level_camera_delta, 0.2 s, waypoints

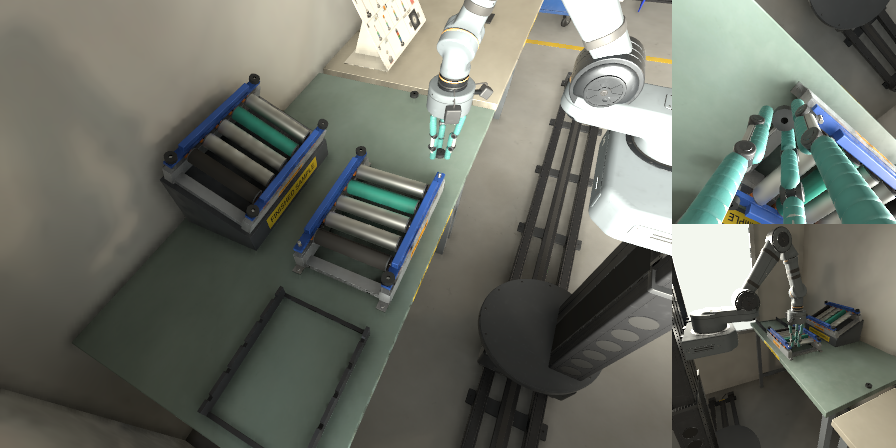R 210 686 730, 0 100 0, 82 0 -57, 27. Base. Camera 799, -8 80 60, 100 10 0

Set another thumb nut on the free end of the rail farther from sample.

R490492456500487500492 B500500500
